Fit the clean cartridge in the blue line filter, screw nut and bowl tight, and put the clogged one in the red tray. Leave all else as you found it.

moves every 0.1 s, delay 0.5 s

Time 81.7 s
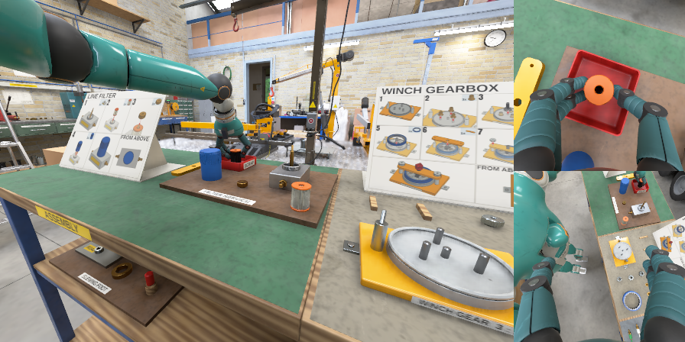C518 R565434253450578538560499580126t500425646i512574647m488574647e605452192 L482539418512585551598500478031t500525645i512476646m488476646e423479336 E546517

Lt500507500i500493500m500493500
hold
hold
L500499500
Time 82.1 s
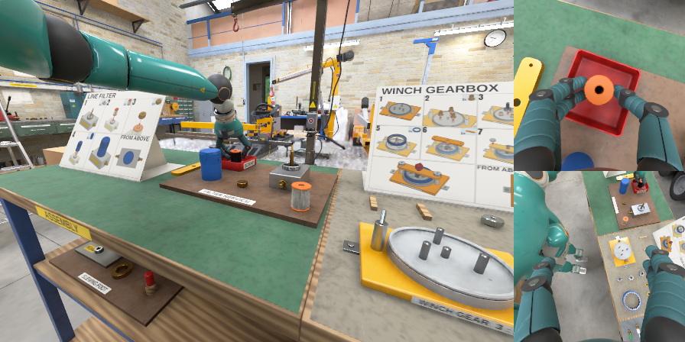C518 R565434253450578538560499580126t500425646i512574647m488574647e605452192 L482539418512585551597500478035t500527646i512475646m488475646e423479336 E546517

L500495500
L500490500
L500482499
L501475497
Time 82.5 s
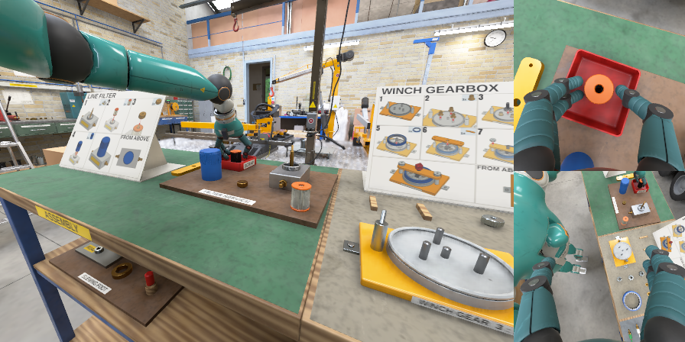C518 R565434253450578538560499580126t500425646i512574647m488574647e605452192 L482539418512585551597500478048t500533646i512468646m488468647e423479336 E546517

L504472492500501500500
L508475484500503500500
L513482474499505500500
L518489465499507500500
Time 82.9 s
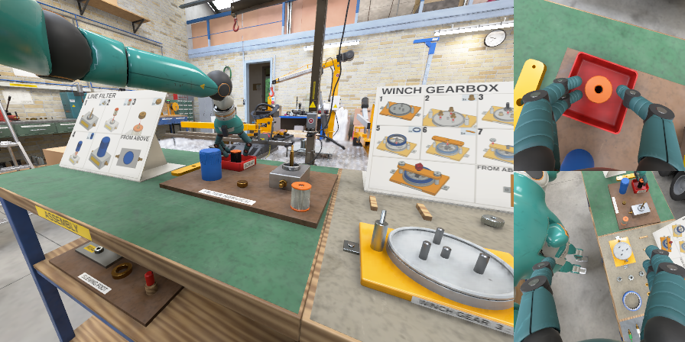C518 R565434253450578538560499580126t500425646i512574647m488574647e605452192 L482536418512585551597500478049t500534646i512467646m488467646e423478336 E546517

L521495459499508501500
L523499455499508501500
L523501454499508500500
L523501454499509500500e498495499
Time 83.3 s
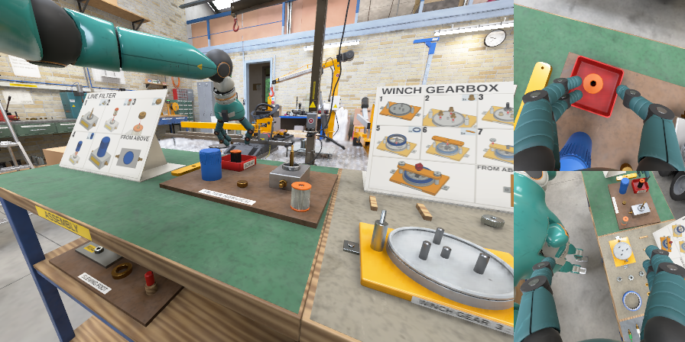C518 R565434253450578538560499580126t500425646i512574647m488574647e605452192 L484526415513585551597500476049t500534646i512467646m488467646e420473335 E546517

L523500455499509500500e501495500
L524500454499509500500
L524501455500509500500
L524502456500509500500
